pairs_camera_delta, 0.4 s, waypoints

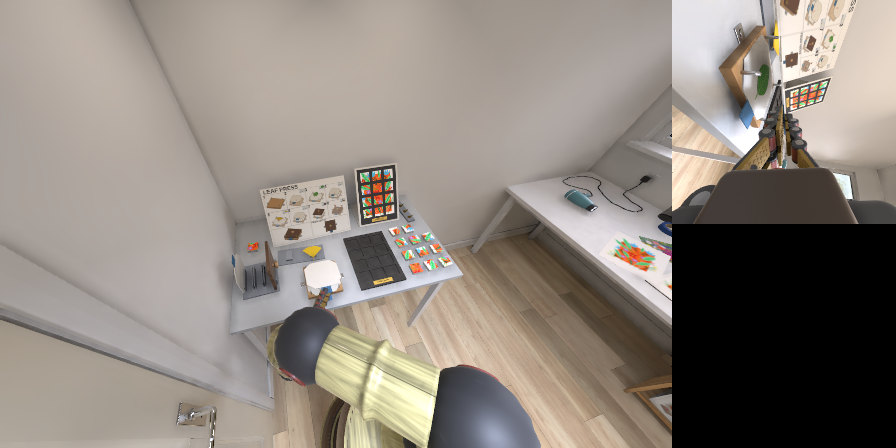R -45 276 895, 33 -56 76, -4 -81 -58, 1. Base. Camera 930, 0 -68 -73

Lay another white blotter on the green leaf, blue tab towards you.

position x=-2 y=+9 z=+19 rotation rx=-1.1 ry=+0.4 rz=-0.4 grip=-1 | base forward=+0 left=+0 turn_left=+0.0
